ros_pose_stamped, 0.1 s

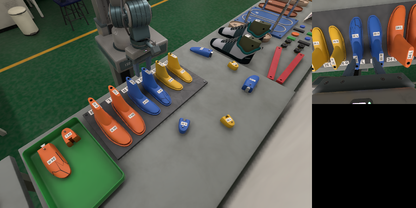R 389 -90 122, 0 -1 -100, 15 -99 1, 49. Base. Camera 830 -324 563, -49 33 -81, 57 82 -1
pose: {position: {x: 0.3890, y: -0.0897, z: 0.1219}, orientation: {x: 0.997, y: 0.074, z: -0.002, w: 0.004}}
gripper: {position: 0.0493}
base: {forward: 0.0000, left: 0.0000, turn_left: 0.000}

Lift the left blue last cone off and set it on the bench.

pose: {position: {x: 0.3842, y: -0.0628, z: 0.1148}, orientation: {x: 0.997, y: 0.074, z: -0.003, w: 0.002}}
base: {forward: 0.0001, left: 0.0000, turn_left: 0.000}
